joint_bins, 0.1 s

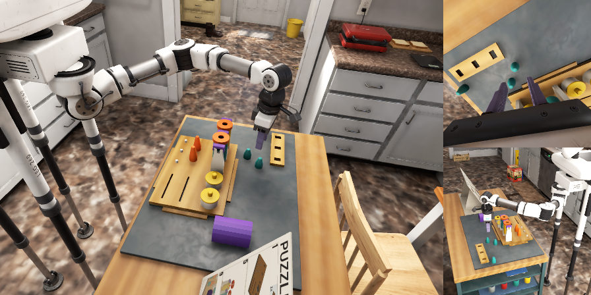R joints -50 101 84 86 79 98 158, 797 67 129, -1 0 -100, -24 -97 0, 42. Torso joints 652. Base. Camera 748 -619 672, -9 75 -66, 98 17 7

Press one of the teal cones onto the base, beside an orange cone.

129 124 132 128 132 124 128 97 128 128 128 128
